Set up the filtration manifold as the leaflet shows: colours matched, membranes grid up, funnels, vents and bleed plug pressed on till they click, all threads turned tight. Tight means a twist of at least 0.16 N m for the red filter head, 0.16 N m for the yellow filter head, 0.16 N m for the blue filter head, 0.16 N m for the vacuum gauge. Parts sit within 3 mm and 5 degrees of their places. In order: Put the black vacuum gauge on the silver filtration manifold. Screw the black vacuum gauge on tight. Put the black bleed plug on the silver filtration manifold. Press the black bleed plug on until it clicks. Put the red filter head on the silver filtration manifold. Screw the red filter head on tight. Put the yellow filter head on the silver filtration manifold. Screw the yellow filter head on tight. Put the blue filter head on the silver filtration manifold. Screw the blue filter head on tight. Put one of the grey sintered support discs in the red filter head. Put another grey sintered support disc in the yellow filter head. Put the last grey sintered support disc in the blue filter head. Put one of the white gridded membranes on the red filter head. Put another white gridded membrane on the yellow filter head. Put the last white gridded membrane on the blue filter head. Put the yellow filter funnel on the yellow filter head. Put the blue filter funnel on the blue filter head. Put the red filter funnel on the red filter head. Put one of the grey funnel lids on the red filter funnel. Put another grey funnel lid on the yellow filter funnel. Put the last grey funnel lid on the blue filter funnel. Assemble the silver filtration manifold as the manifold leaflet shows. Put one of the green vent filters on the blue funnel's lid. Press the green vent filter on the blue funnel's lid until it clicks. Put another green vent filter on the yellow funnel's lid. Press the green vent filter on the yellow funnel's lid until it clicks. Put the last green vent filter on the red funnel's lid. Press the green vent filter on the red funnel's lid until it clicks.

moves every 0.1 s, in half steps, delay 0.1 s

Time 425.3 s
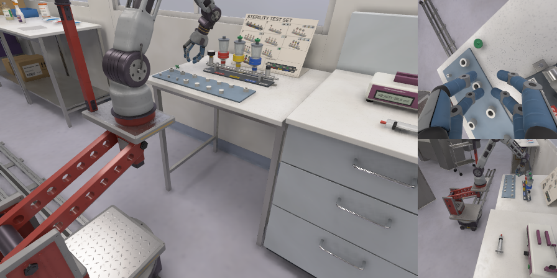C534 R477600595466594501588531536034t519475647i518525647m482514647r482486647e459486528

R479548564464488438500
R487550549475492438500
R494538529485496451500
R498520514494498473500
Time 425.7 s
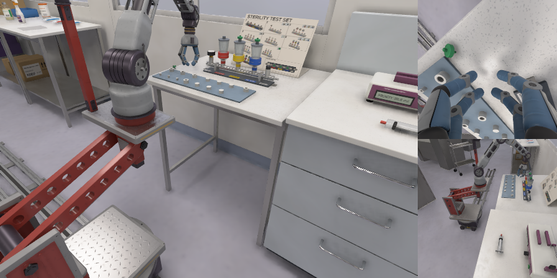C534 R475609605505598480592503539034t519475647i518525647m482515647r482485647e448494543

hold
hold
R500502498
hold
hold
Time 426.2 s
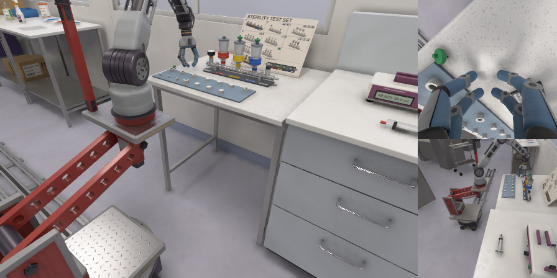C534 R475610605509598480592500539034t519475647i518525647m482515647r482485647e447494544

R478494499m500510500r500490500
R454486497t500497500i500503500m500514500r500486500
R430480496t500494500i500506500m500515500r500485500
R424478497
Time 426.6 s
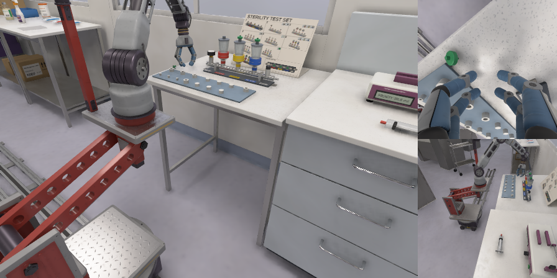C534 R467608605509598480592500539039t519472647i518527647m482526647r482474647e443492542

R426480496
R438482497
R462490497
hold
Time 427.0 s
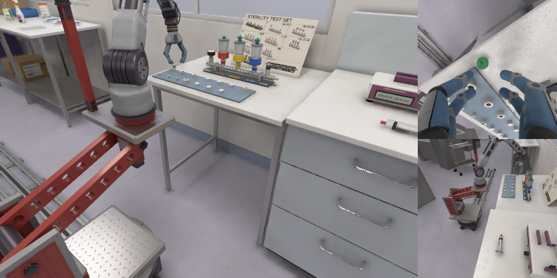C534 R455604604509598480592499539046t519469647i518531647m482531647r482469647e437489540

R500500500
hold
hold
R501510504490500497500
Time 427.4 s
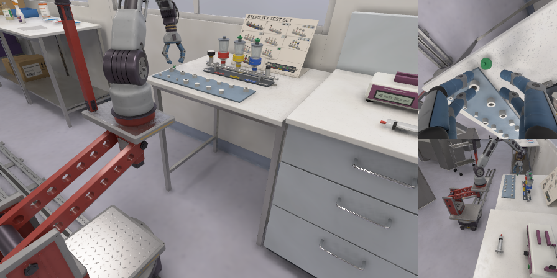C534 R455604604509598480592500539046t519469647i518531647m482531647r482469647e437489540

R501520508483500494500
R501530508481500491500
R501526504485500492500
R502522502
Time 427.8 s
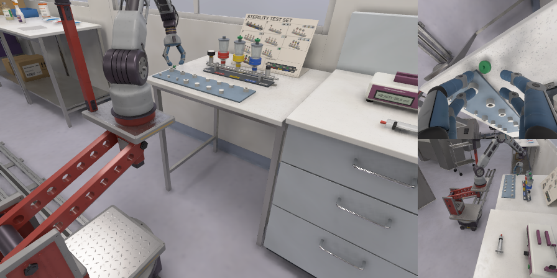C534 R455609605513594469592500539046t519469647i518531647m482531647r482469647e437495548

R504516503496500499500
R506508503
R509506505
R509500505
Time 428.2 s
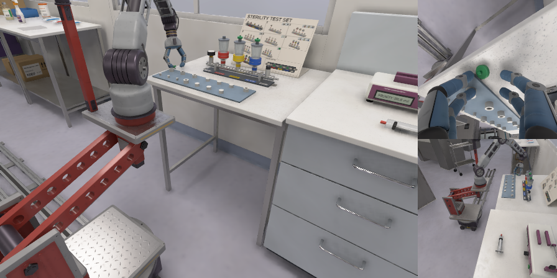C534 R456611606514594468592500539046t519469647i518531647m482531647r482469647e437498550

R509500505
R507498505
R507500505
R507500505
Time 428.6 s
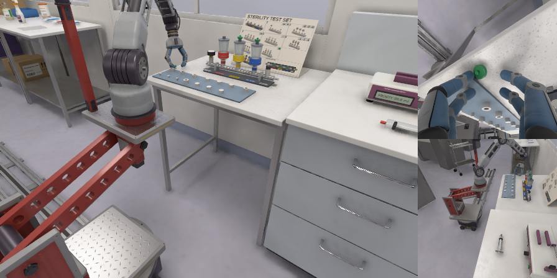C534 R458611607514594468592500539046t519469647i518531647m482531647r482469647e438498550

R507500505
R507500505
R507500505
hold
